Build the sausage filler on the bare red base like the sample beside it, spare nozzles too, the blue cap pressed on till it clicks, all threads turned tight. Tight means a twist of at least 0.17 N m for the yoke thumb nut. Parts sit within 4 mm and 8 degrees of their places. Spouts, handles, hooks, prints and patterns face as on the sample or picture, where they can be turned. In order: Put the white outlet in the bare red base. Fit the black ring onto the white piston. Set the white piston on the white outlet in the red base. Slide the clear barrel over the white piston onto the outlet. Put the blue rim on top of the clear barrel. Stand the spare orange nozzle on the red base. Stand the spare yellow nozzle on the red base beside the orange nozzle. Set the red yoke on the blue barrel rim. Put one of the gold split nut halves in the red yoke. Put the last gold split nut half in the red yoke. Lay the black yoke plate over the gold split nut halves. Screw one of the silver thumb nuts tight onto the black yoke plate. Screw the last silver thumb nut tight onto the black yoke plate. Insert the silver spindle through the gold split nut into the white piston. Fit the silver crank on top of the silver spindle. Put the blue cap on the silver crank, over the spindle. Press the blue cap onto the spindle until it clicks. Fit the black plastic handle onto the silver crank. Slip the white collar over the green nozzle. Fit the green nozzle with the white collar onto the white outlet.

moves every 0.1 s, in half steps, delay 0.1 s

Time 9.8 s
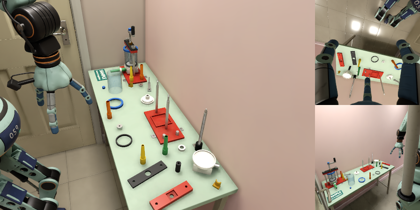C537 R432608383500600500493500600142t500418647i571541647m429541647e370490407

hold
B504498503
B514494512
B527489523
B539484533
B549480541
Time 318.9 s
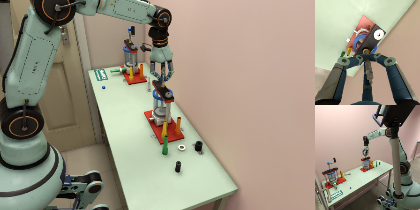C537 R510627462511599503591488539006t500489646i509505646m490505646e430543417

R500508500
R500510500
R500510500
R500510500
R500510500
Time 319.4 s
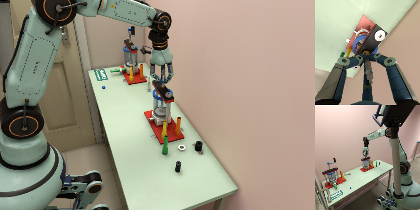C537 R510630462512599503591488539006t500489646i509505646m490505646e431543417

R500510500
R500506500
R500498500
hold
R500500500
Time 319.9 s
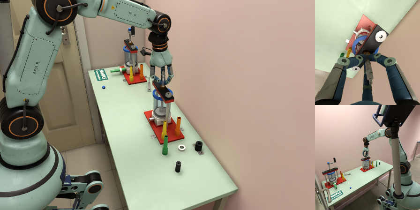C537 R510631462511599503591488539006t500489646i509505646m490505646e431544417

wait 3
Rt500515492i480488486m521489486
Rt500507497i491494495m509495495
Rt500499500i501500500m499500500
Rt500497500i502501500m498501500
R500502500t500496500i503502500m497502500
hold
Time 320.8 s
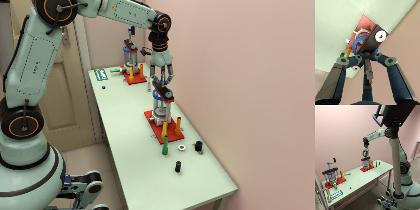C537 R510631462512599503591488539012t500486646i512507646m487506646e431543417

hold
Ri502501500m499501500
Rt500499500
Rm499501500
Rt500499500
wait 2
R500490500
R500476502500498502500t500493500i506503500m495503500
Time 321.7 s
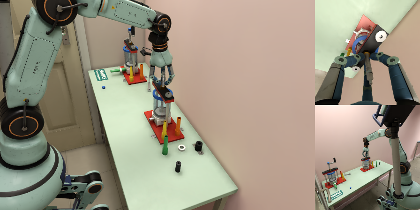C537 R510630462512599503591488539017t500483646i514508646m485508646e431543417

R497452510498484502500t500492500i507504500m493504500
R497436524498468502500
R490462557499464504500
R483500589499466504500
R481526604497466504500
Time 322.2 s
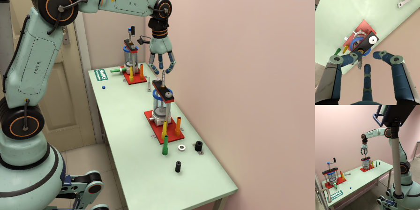C537 R508621473508600504579491561033t500475646i521512646m478512646e433545421

R479534604497466504500
R479536602500466502500
R479534602500466502500
R479534602500468502500
R479538604500466502500
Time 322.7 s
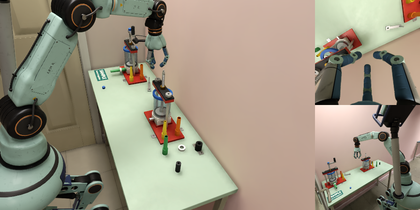C537 R502630501504600504556494583033t500475646i521512646m478512646e439556437

R479538602498466502500
R480540600498466502500
R483554592498464502500
R485570579498462502500
R491588551498462502500
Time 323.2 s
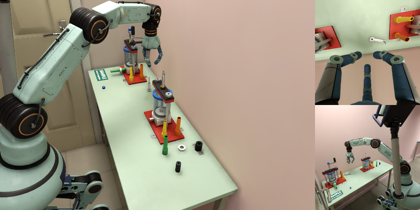C537 R497644527501600502526498597033t500475646i521512646m478512646e444574456

R496602528498462502500
R498604512500466502500
R499596504500472500500
R500564500500482500500
R500538498
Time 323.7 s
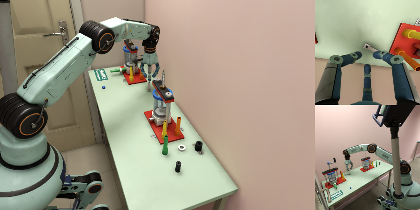C537 R496669530499600500498500600033t500475646i521512646m478512646e447585462

R500514500
R500504500
hold
hold
R500506500
R500514500
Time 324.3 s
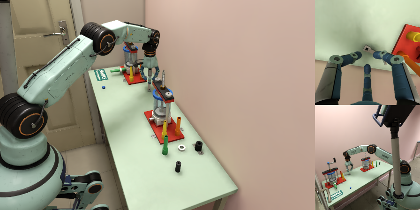C537 R496671530499600500498500600033t500475646i521512646m478512646e447586462

R500528500
R498540500
R498544500500500498500
R500542500
R498532500
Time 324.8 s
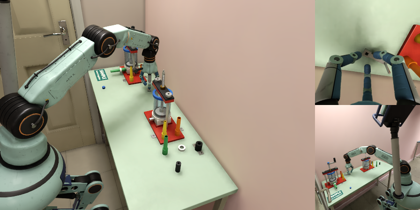C537 R496681530500600500498500600033t500475646i521512646m478512646e448589463

R498522500
R500508500
hold
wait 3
R500502500
R500506500
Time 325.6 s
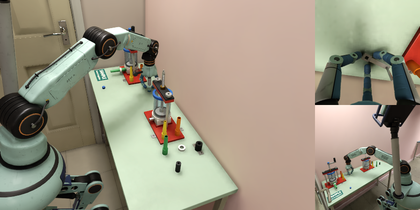C537 R496684530500600500498500600033t500475646i521512646m478512646e448590464

R500510500
R500510500
R500510500
R500508500
R500500500
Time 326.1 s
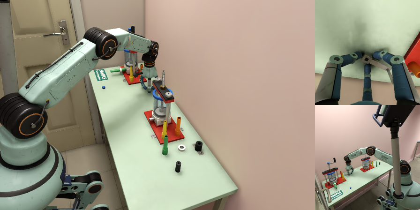C537 R496686530500600500498500600033t500475646i521512646m478512646e448591464

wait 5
Rt500501500i499499500m501499500
Rt500509500i492496500m508496500
Rt500506498i492495497m509495497
Rt500513495i483491492m517491492
Rt500513493i483490490m518490490
R500498500
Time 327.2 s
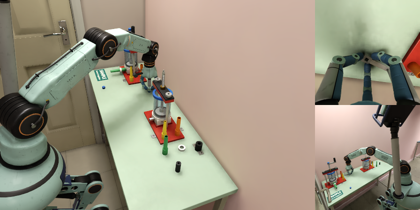C537 R496686530500600500498500600021t500482645i516508645m483509645e448591464

hold
Rt500508497i482494491m518494491
hold
Rt500508496i481494490m519494490
R500496500t500509496i480494490
R500488500m520493490
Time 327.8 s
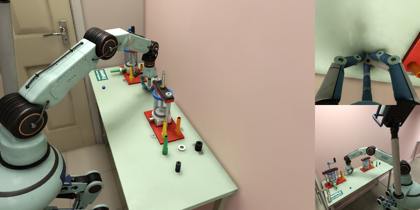C537 R496685530500600500498500600016t500486644i516507645m484507645e448591464

R501474490498510500500m520493489
R505458477500524500500i479494489m521493489
R510438459500544500500
R512424443500562502500t500505497i478494488m522493488
R514416433502572502500t500503498
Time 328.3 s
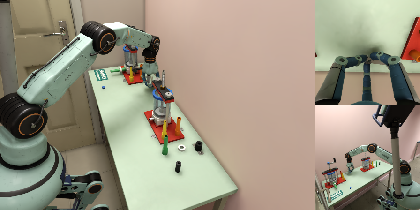C537 R497672522500600500528500596014t500489642i516507645m484507645e448580457

R516416432502576500500m523494488
R516416432500576500500t500503499i477494488
R516414432500576502500m523494487
R514414431500576502500t500502499i477495487
R514414431500576500500i476495487m524494487
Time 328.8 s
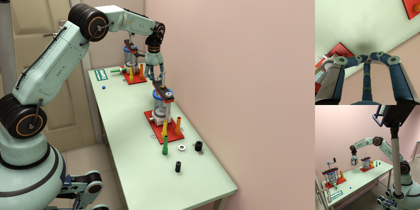C537 R502649503500600501584500554014t500489642i516507645m484507645e444562442

R514414431500576500500
R514414431500576500500t500502500m524495487
R516414430500576500500t500501500
R516414430500576500500
R516416434500576500500
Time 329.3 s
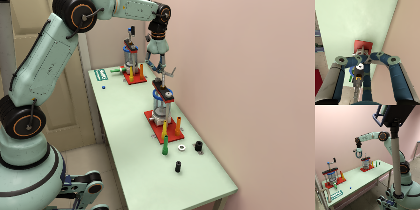C537 R506626484501600501599499485015t500489643i515508645m484507645e438551429

R514416433500574500500t500501500m524496487
R514414429500574500500i476495486
R514418429500572500500t500500501
R513440439500572500500i476496487
R511470453498576500500m524496487
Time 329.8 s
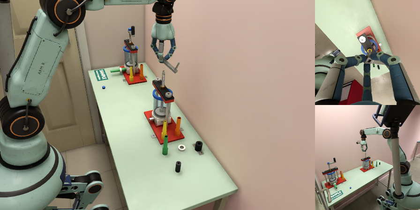C537 R510605466502600502566500425015t500488644i515508645m484508645e434546420

R508508473498568500500m524497487
R504540488500556500500i476497487
R500544498500532500500
R500528500498512500500t500500499
R500512500
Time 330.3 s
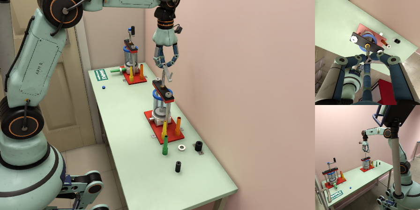C537 R511612463502600500530500405016t500487644i515508645m484508645e434545419

hold
hold
R500500500496500497500t500500501
R500500502492500497500
R497500504486500496500
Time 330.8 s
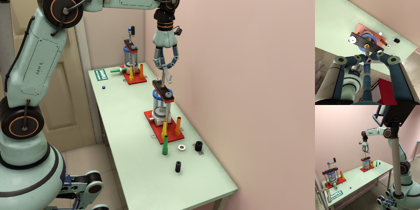C537 R510612463503600497531497405016t500487644i515508645m484508645e434545420

R497502504480500495500
R497502504473498492500
R499502506467498491500t500501499
R497504506465498491500
R497504506465498491500
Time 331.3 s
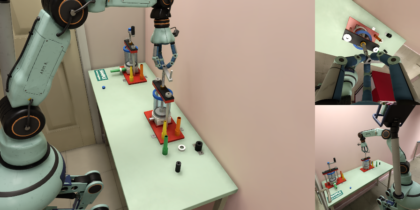C537 R510613463510596472531471409016t500486644i515508645m484508645e436549426

R497502506469498492500
R499502504475498492500
R500502502482498495500
R498502502490500499500
hold
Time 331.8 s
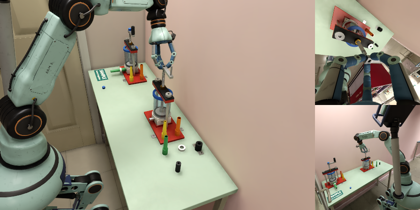C537 R510613463515588454530452418016t500486644i515508645m484508645e437552432

hold
hold
R500500500496500497500
R500502502492498497500m525497487
R500504502492498497500t500500501
R500504500
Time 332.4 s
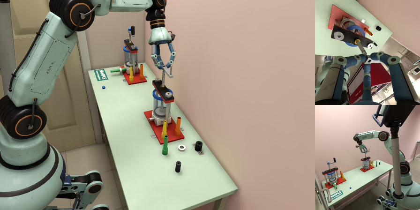C537 R510614464517586451530449420016t500486644i515508645m484508645e437552433

R500506500
R500508500t500501500
R500510500t500501499
R500510500
R500510500
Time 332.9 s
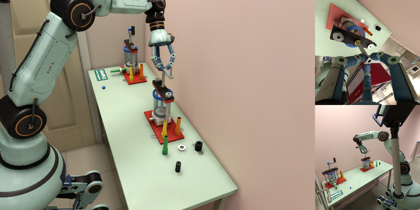C537 R510616463517585451529448420017t500486644i515508645m484508645e438553434

R500510500
R500510500
R500510500
R500510500
R500510500
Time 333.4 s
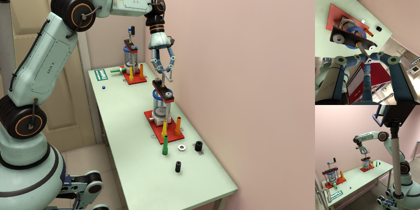C537 R510619463517585451529448420017t500486644i515508645m484508645e438553434

R500508500
hold
hold
R500500500
hold
R500500500
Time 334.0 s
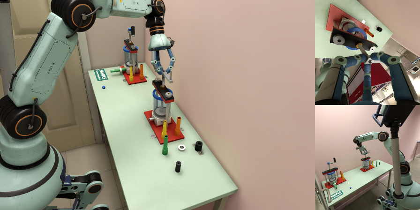C537 R510620463517585451529448420017t500486644i515508645m484508645e438553434

hold
hold
hold
Rt500500501i488497494m512497494
Rt500499500i499500500m501500500
Rt500498500i502501500m498501500
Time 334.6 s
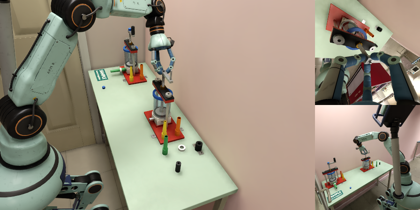C537 R510620463517585451529448420018t500485645i516508645m483508645e438553434

Rt500497500i502502500m498502500
hold
Rt500498500
hold
hold
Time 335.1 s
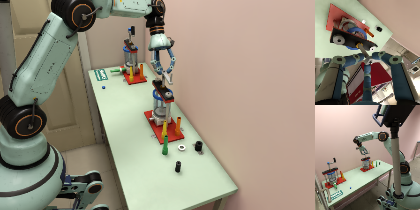C537 R510620463517585451529448420024t500482644i518510645m481510645e438553434

hold
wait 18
R500494502
R499484504
R497468506
R492458511t500498502i499500501m501500501
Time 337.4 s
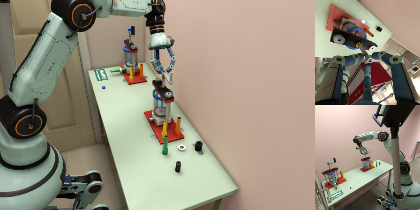C537 R510618464517585451529448420024t500482644i518510645m481510645e438553434

R469484530506498501500t500499501i497499499m504499499
R444520551512496502500t500498502i499500501m501500501
R431544561514496500500t500504499i495497498m506497498
R429554561514494500500t500499501i502501501m498501501
R431560559516494502500t500505498i494497497m506496497
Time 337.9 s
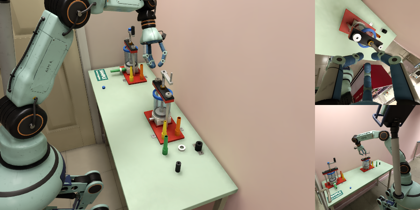C537 R498620475519589458532454417020t500482646i515509645m485509645e432550434

R429562561516494502500t500498501i502501502m498501502
R431558559516496502500
R431558559516498504500
R433558559515498506500i502501501
R433558559515498506500m499501500
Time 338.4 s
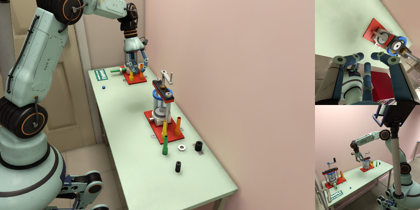C537 R479636492518594471536466413022t500481646i517509647m483509647e428549438

R431560559515500506500
R429560561515500506500
R431558561515500506500
R433560559515500506500
R433560559513502508500
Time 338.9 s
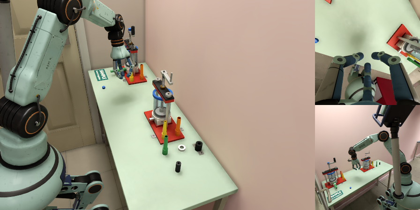C537 R460652509514598484538480410023t500481646i517510647m483510647e425553446

R431560559513504510500
R431558561513504510500
R433558559511504510500
R435558559511504510500
R435558559511504510500
